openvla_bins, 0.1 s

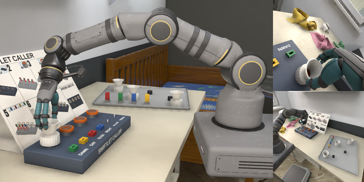R -243 84 826, -1 97 24, -19 24 -95, 51, tips 13 7 104, 21 71 105, 5 71 106. Base. Camera 395, 1 -97 -24

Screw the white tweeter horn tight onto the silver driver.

128 128 128 127 166 137 116 128 128 128 128 128 128 128 128 128 128 128 128
